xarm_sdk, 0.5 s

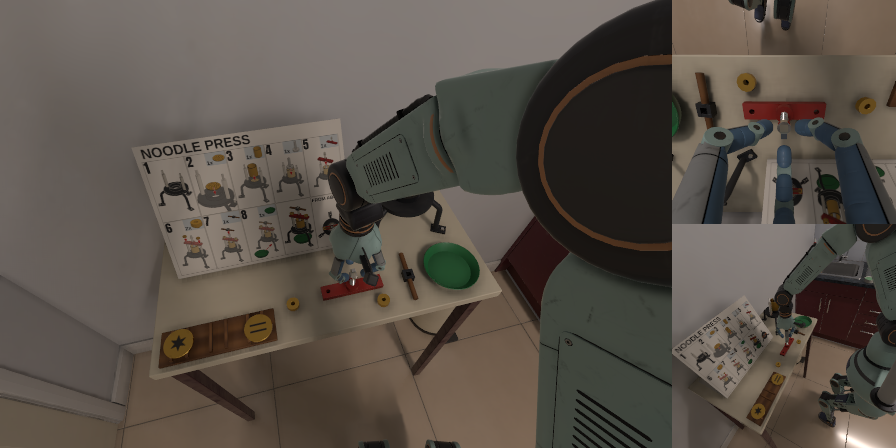R 381 176 84, 0 -1 -100, 27 96 -1, 30, tips 0 -23 146, 20 12 147, -19 12 146. Base. Camera 49 210 653, 62 0 -78, 0 -100 0
arm.set_servo_cartesian([381.1, 175.7, 84.2, -179.7, 0.0, 164.1])
arm.set_gripper_position(177)
arm.move_thumb(0.0, -22.9, 146.3)
arm.move_index(19.6, 11.6, 146.7)
arm.move_middle(-19.5, 11.6, 146.3)
base.move(0.0, 0.0, 0.0)

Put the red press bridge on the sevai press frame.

arm.set_servo_cartesian([381.2, 176.0, 53.9, -179.8, 0.1, 164.1])
arm.move_thumb(0.0, -23.0, 146.3)
arm.move_index(19.6, 11.7, 146.6)
arm.move_middle(-19.5, 11.7, 146.3)
